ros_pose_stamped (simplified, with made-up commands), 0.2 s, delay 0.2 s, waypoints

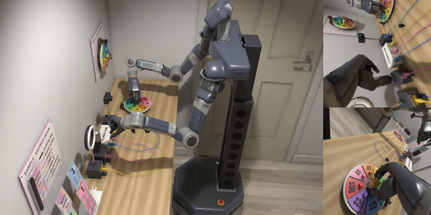R 517 -128 874, 1 0 -100, -27 96 0, 37, tips 14 21 124, 23 73 125, 6 74 125, -10 40 66, -21 39 60. L 581 346 992, 62 17 -77, -26 97 0, 8, tips 15 -30 124, 15 -63 126, 7 -44 74, -10 -40 66, -22 -40 59. Base. Camera 242 1578 2148, 5 -79 -62, -100 -7 1
right_pose: {position: {x: 0.5167, y: -0.1280, z: 0.8743}, orientation: {x: -0.138, y: 0.990, z: -0.002, w: 0.003}}
right_gripper: {position: 0.0374}
right_thumb: {thumb_x: 0.0144, thumb_y: 0.0209, thumb_z: 0.1241}
right_index: {index_x: 0.0234, index_y: 0.0731, index_z: 0.1253}
right_middle: {middle_x: 0.0062, middle_y: 0.0735, middle_z: 0.1250}
right_ring: {ring_x: -0.0102, ring_y: 0.0401, ring_z: 0.0662}
right_little: {little_x: -0.0213, little_y: 0.0390, little_z: 0.0596}
left_pose: {position: {x: 0.5808, y: 0.3458, z: 0.9924}, orientation: {x: -0.124, y: 0.932, z: 0.044, w: 0.339}}
left_gripper: {position: 0.0083}
left_thumb: {thumb_x: 0.0151, thumb_y: -0.0302, thumb_z: 0.1241}
left_index: {index_x: 0.0150, index_y: -0.0634, index_z: 0.1259}
left_middle: {middle_x: 0.0067, middle_y: -0.0437, middle_z: 0.0744}
left_ring: {ring_x: -0.0099, ring_y: -0.0405, ring_z: 0.0658}
left_little: {little_x: -0.0216, little_y: -0.0396, little_z: 0.0591}
base: {forward: 0.0000, left: 0.0000, turn_left: 0.000}

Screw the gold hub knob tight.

right_pose: {position: {x: 0.5170, y: -0.1278, z: 0.8746}, orientation: {x: -0.233, y: 0.973, z: -0.002, w: 0.002}}
right_gripper: {position: 0.0373}
right_thumb: {thumb_x: 0.0145, thumb_y: 0.0207, thumb_z: 0.1241}
right_index: {index_x: 0.0234, index_y: 0.0732, index_z: 0.1253}
right_middle: {middle_x: 0.0061, middle_y: 0.0736, middle_z: 0.1249}
right_ring: {ring_x: -0.0103, ring_y: 0.0398, ring_z: 0.0658}
right_little: {little_x: -0.0215, little_y: 0.0388, little_z: 0.0598}
left_pose: {position: {x: 0.5799, y: 0.3456, z: 0.9922}, orientation: {x: -0.125, y: 0.931, z: 0.045, w: 0.341}}
left_gripper: {position: 0.0074}
left_thumb: {thumb_x: 0.0146, thumb_y: -0.0308, thumb_z: 0.1241}
left_index: {index_x: 0.0148, index_y: -0.0632, index_z: 0.1259}
left_middle: {middle_x: 0.0066, middle_y: -0.0437, middle_z: 0.0745}
left_ring: {ring_x: -0.0099, ring_y: -0.0405, ring_z: 0.0659}
left_little: {little_x: -0.0213, little_y: -0.0395, little_z: 0.0584}
base: {forward: 0.0003, left: -0.0005, turn_left: 0.000}
